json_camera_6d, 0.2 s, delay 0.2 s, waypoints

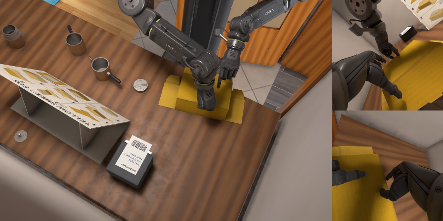R 141 -28 1014, -13 17 98, 38 92 -11, 17, tips 13 19 102, 14 58 105, 5 37 53, -9 36 47, -18 36 43. L 203 -118 1036, -16 73 66, 28 -61 74, 61, tips 13 11 103, 13 -89 104, 5 -37 62, -9 -34 55, -18 -33 50. Base. Camera 1758, 3 -42 -91
{"right": {"position": [0.141, -0.028, 1.014], "rotation": [0.918, -0.352, 0.184, 0.376, 0.919, -0.115], "gripper": 0.017, "thumb": [0.013, 0.019, 0.102], "index": [0.014, 0.058, 0.105], "middle": [0.005, 0.037, 0.053], "ring": [-0.009, 0.036, 0.047], "little": [-0.018, 0.036, 0.043]}, "left": {"position": [0.203, -0.118, 1.036], "rotation": [-0.947, -0.303, 0.108, 0.279, -0.610, 0.742], "gripper": 0.061, "thumb": [0.013, 0.011, 0.103], "index": [0.013, -0.089, 0.104], "middle": [0.005, -0.037, 0.062], "ring": [-0.009, -0.034, 0.055], "little": [-0.018, -0.033, 0.050]}, "base": [0.000, 0.000, 0.000]}

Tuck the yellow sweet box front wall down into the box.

{"right": {"position": [0.141, -0.028, 1.015], "rotation": [0.921, -0.344, 0.181, 0.368, 0.921, -0.124], "gripper": 0.014, "thumb": [0.013, 0.021, 0.101], "index": [0.014, 0.058, 0.105], "middle": [0.005, 0.037, 0.053], "ring": [-0.009, 0.036, 0.047], "little": [-0.018, 0.036, 0.043]}, "left": {"position": [0.213, -0.121, 1.050], "rotation": [-0.948, -0.301, 0.107, 0.307, -0.770, 0.559], "gripper": 0.061, "thumb": [0.013, 0.011, 0.103], "index": [0.013, -0.089, 0.104], "middle": [0.005, -0.037, 0.063], "ring": [-0.009, -0.034, 0.055], "little": [-0.018, -0.033, 0.050]}, "base": [0.000, 0.000, 0.000]}
